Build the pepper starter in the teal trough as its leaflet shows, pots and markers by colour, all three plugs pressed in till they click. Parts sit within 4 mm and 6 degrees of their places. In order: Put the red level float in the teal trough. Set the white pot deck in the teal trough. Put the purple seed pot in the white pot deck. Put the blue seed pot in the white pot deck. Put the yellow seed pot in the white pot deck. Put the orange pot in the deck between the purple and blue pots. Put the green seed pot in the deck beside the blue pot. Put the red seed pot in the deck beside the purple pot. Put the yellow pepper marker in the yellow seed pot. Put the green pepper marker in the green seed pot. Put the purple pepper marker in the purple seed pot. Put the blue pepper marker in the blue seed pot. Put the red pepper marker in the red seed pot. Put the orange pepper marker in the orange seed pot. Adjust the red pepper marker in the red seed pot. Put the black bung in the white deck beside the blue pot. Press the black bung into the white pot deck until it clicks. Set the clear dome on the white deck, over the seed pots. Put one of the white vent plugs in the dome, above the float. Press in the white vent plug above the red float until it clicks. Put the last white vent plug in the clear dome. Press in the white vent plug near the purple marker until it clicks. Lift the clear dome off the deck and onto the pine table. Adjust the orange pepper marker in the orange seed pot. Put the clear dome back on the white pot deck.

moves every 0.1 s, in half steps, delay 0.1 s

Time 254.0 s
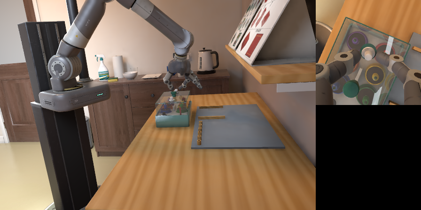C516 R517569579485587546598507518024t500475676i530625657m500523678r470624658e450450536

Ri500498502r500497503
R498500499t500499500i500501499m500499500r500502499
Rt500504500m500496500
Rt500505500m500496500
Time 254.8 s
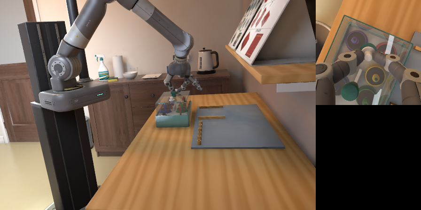C516 R517571579485588546598507518012t500481676i530623659m500517678r470625657e450450536

Ri500499501r500497503
Ri500498501r500495504
Rt500502500m500497499r500494505
Ri500499500r500497503
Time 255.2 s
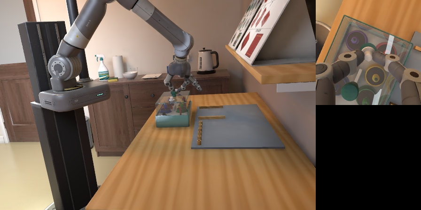C516 R517571580485588546598507518012t500481675i530620661m500517678r470623659e450450536

Ri500496503
R500498500
R500490500498500499500
R499482502496500499500
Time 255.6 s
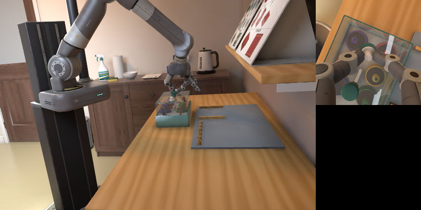C516 R517571580485587546598507518012t500482676i530617663m500517678r470617663e450450536

R498482503488500496500
R498486506479500491500
R496486509470502490500
R496486509467502487500
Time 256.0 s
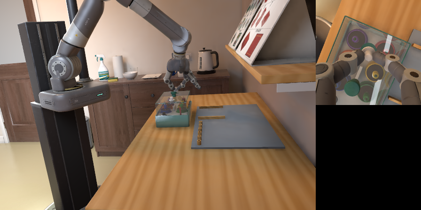C516 R517568580488592538598506517012t500482676i530616664m500517678r470618663e446447540

R496488512465500486500
R496490512465498486500
R496498512469498488500
R496506509474500491500
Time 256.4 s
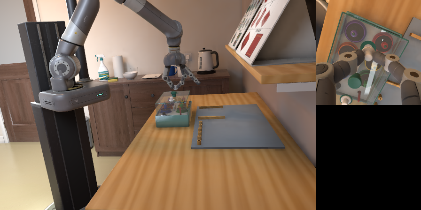C516 R516565582499599511599499516012t500482676i530616664m500517678r470618663e438442553

R499516504484500495500
R499520502492500497500
R500514500
hold
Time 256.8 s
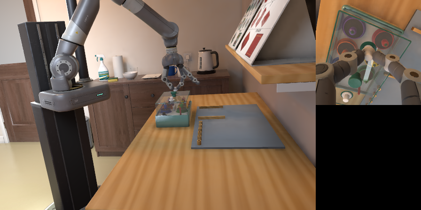C516 R516568583502600501599497516012t500482676i530616664m500517678r470618663e438442556

hold
hold
R500502500499498502500
R500504500498498503500
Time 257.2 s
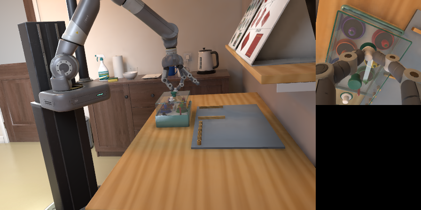C516 R516569583503600501599497516012t500482676i530616664m500517678r470618663e438442556

R502506501
R501506498499500502500
R498506499
R500504500
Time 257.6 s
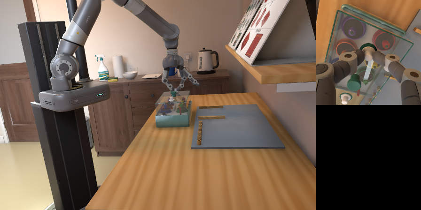C516 R516570583501600499599499517012t500482676i530616664m500517678r470618663e439443557

R500502500
Rm500498499r500501499
Rt500501500m500499500
Rt500499500m500501500r500501500
Rt500497500m500502500r500501499
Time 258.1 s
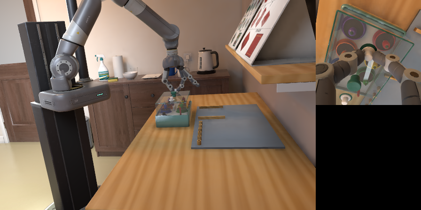C516 R516570583501600499599499517012t500482676i530616664m500517678r470617664e440444557

Rt500496500m500504500
Rt500495500m500504500
hold
Ri500503498r500503498
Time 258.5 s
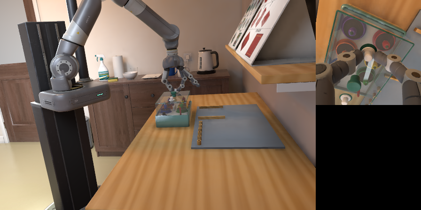C516 R516571583501600499599499517018t500478676i530616664m500520678r470617663e440444557

Ri500506496r500505496
R500496500500500497500i500507495r500505495
R498494499502500494500i500505496r500504497
R498492499502502494500i500503497r500502498
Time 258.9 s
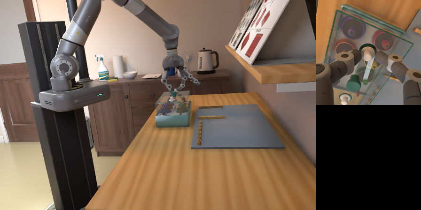C516 R516570583502600499599498517022t500476676i530623659m500522678r470621660e439443557

R498492499504502495500r500504496
R500496500502500497500i500502498r500502498
Ri500504496
R500500500
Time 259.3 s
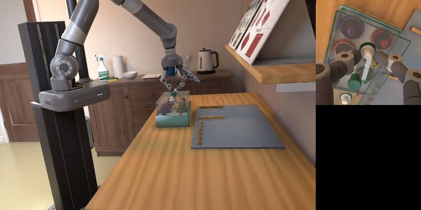C516 R516569583506600501599494516022t500476676i530622660m500522678r470624657e437442556

Ri500504496
hold
Ri500504496
R499500502t500505500i500503497m500496500
Rt500506500m500495500
Rt500506500m500495500
Rt500506500m500495500
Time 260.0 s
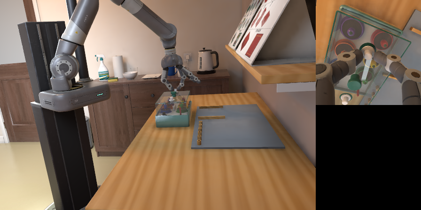C516 R516569583506600501599494516015t500480676i530621660m500518678r470625657e437442556

Rt500504498i500503497m500494498
Rt500514494i500501499m500479491r500495504
Rt500522489i500497503m500466482r500493506
Rt500522489i500494505m500466481r500493506
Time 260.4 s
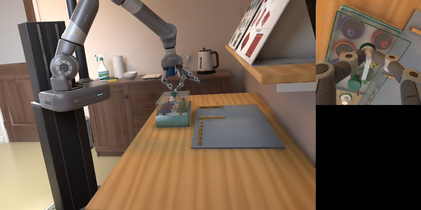C516 R516569583506600501599494516008t500484675i530620661m500515678r470622659e437442556

Ri500492506m500467482r500492506
Rt500520491i500492506m500468483r500492506
Ri500494504r500492506
R500500500500500497500i500495503r500492505
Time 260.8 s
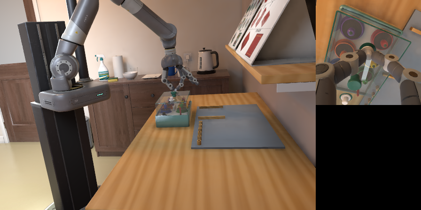C516 R516569583506600501599494516007t500485675i530612668m500515678r470613666e437442556

R496500499504500485500r500492505
R494502498506500472500i500495503r500492505
R492504497504500478500i500494503r500492505
R498510499
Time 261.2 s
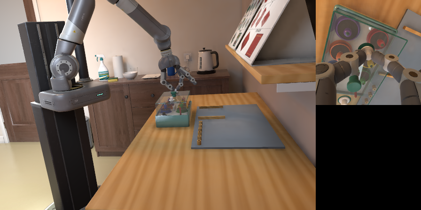C516 R515569583520598504597480516007t500485675i530605672m500515678r470603673e431438555

R503516500i500495502r500497501
R500518500i500495502r500499500
R498524499i500494503m500467482r500499500
R501530498i500495502r500497501
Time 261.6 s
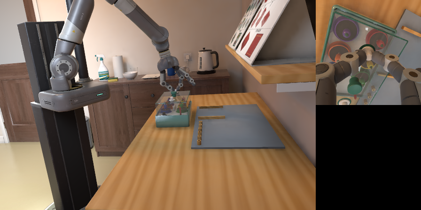C516 R515571583520598504597479516007t500485675i530599674m500515678r470599675e431439555

R501532498t500521490m500466482
R500534500t500522490m500463480r500497501
R500538500t500524489m500459477
R503540500t500525488m500456474
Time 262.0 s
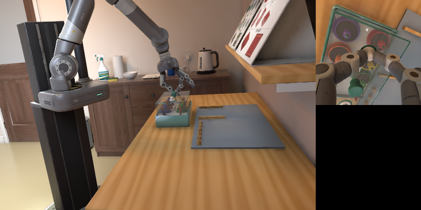C516 R515572583521598504597479516007t500487673i530595676m500517678r470595676e432439555

R503540500t500526486m500453471
R503538500t500527486m500451469
R503528500t500528485m500449467
R503516500t500529485m500447465
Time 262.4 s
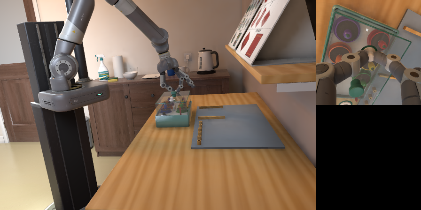C516 R515572583520598504597479516006t500488672i530595676m500518678r470595676e432439555

R503506500t500530484m500447464
R503496500
Rt500530484m500449466
R502498501t500529484m500450468
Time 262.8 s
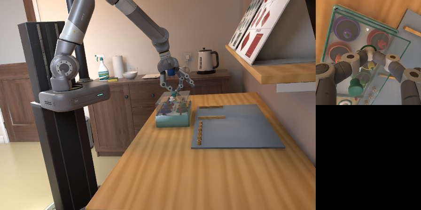C516 R515572583520598504597480516006t500487673i530595676m500517678r470595676e431439555

Rt500528485m500452470
Rt500527485m500454471
Rt500520490m500464481
Rt500507497m500487495
Rt500499500m500501500
Rt500498500m500502500
Rt500497500m500502500
Rt500496500m500503500
Rt500493501i500514493m500503499r500514493
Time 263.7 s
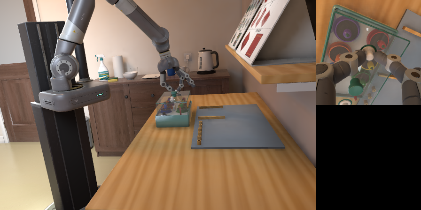C516 R516572583520598504597480516012t500484674i530595676m500520679r470595676e432439555

Rt500492501i500517491r500520489
Rt500491502i500521488r500522486
Rt500491502i500517488r500515489
R498502499t500492502i500513490r500511491
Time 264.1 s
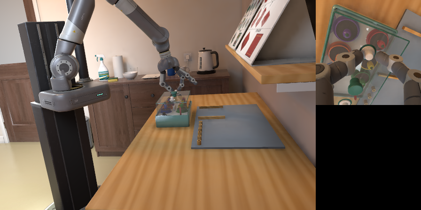C516 R516571583520598504597480516021t500478674i530615665m500522678r470615665e431439555

R498498499t500492502i500506495
R498494499t500493502i500505496r500504496
R498494499t500495502i500504496
Rt500501501r500502499
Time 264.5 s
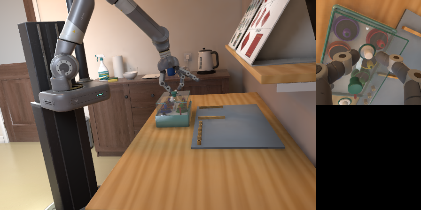C516 R516570583520598504597480516027t500472676i530622659m500523678r470623658e431439555

R500500500t500504500i500503497
Rt500505499i500504496
R500498500
R500490500i500503497
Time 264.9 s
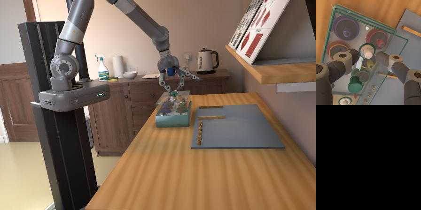C516 R516570583520598504597480516026t500473677i530622660m500523678r470625656e431438555

R500480497t500496500m500505501
R499474489500500503500t500491500m500510501
R497472478500500507500m500509500
R496476456497500513500i500503497
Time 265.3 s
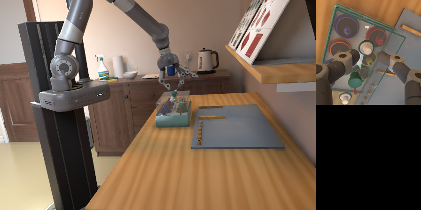C516 R515566582519598504597481516032t500472676i530621661m500526678r470624657e429437554

R495480441495498519500
R493490437496498522500
R495498444495500519500i500503497
R498508460496500512500
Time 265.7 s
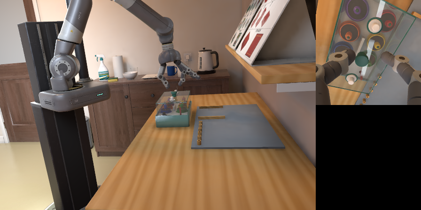C516 R514562570506600502598493517043t500466676i530619662m500532678r470624657e430437550

R497514480498500506500i500503497
R498510493i500503497
R500504497i500503497
Ri500503497
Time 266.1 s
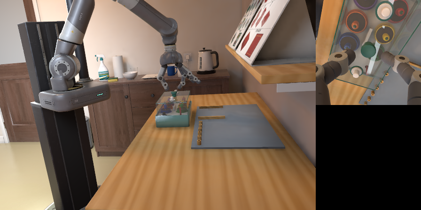C516 R513564565500600500599500517043t500466676i530617664m500532678r470624658e433439549

Ri500504496
hold
R499506502i500506495
R500514500
R500520500
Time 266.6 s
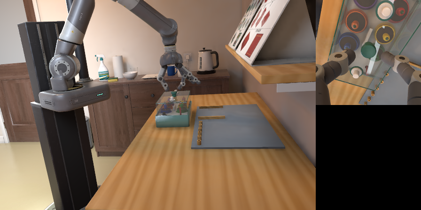C516 R513566564500600500599500517043t500466676i530617664m500532678r470624658e434439549

R500524500t500501500i500508493
R500522500t500506499i500506495m500493499r500499500
R500516500t500502500i500506495m500498500r500501499
R500508500t500507498i500502498m500490498r500499500
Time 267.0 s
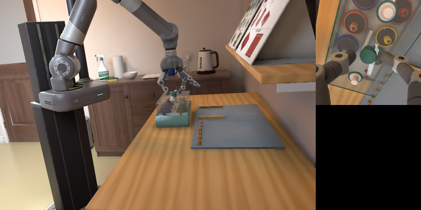C516 R513570565500600500599500517038t500468676i530622660m500529678r470622659e436440549

Rt500499500i500502498m500501501r500505496
R498500499i500502498
Rt500503501m500499501r500504496
Rm500495500
